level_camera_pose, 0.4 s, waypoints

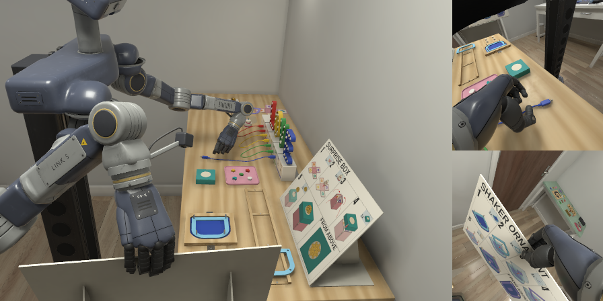R -98 445 429, -6 99 9, 51 11 -85, 0, tips 18 46 123, 20 59 125, 3 53 124, -11 47 119, -28 54 110. L -21 764 1401, -45 89 9, 19 0 98, 10, tips 17 -29 107, 18 -65 108, 6 -43 74, -10 -40 66, -22 -39 59. Base. Camera 1667, 2 47 88, 100 -4 0
R475611357494599509551511415000t500500500i500500500m500500500r500500500l500500500 L495691600455589509519500598010t500500500i500500500m500500500r500500500l500500500 B500500500

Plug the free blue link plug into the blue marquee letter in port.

Rt493530482i499474487m501491495r501495498l501499500 L485701602456589509520500598010t499500500i500501500
